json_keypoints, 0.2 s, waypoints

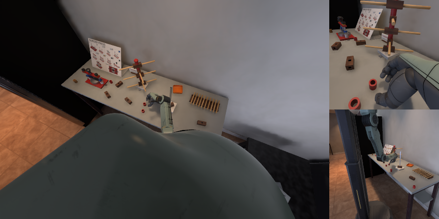R 360 527 64, -41 29 -87, 59 81 0, 43, tips 19 25 149, 31 88 150, 8 87 149, -14 48 79. Base. Head 44 62. Camera 76 44 947, 34 32 -88, 69 -72 0
{"arm": {"points": [408.6, 491.6, 167.8, 341.3, 501.3, 64.0, 378.6, 552.5, 63.9], "thumb": [19.4, 24.9, 148.8], "index": [31.3, 87.5, 149.6], "middle": [8.0, 87.3, 149.3], "ring": [-13.7, 48.3, 79.4]}, "base": [0.0, 0.0, 0.000], "head": [0.768, 1.086]}

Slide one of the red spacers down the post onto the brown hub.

{"arm": {"points": [403.1, 507.4, 153.8, 335.8, 516.9, 49.9, 373.4, 568.4, 49.8], "thumb": [19.4, 25.0, 148.8], "middle": [8.0, 88.0, 149.2], "ring": [-13.7, 48.2, 79.2]}}
